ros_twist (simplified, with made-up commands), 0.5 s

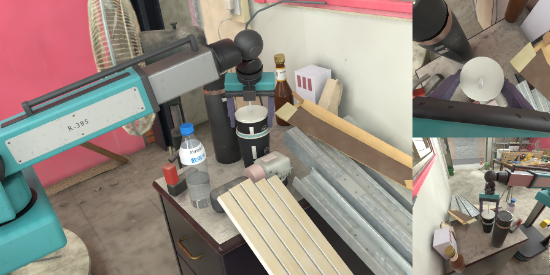R 731 -24 161, 13 33 -94, 78 -61 -11, 94. Camera 123 -989 718, 38 81 -45, 85 -50 -17

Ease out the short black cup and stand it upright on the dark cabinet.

twist: {linear: {x: 0.000, y: 0.000, z: 0.030}, angular: {x: 0.00, y: 0.00, z: 0.00}}
gripper: {position: 0.092}
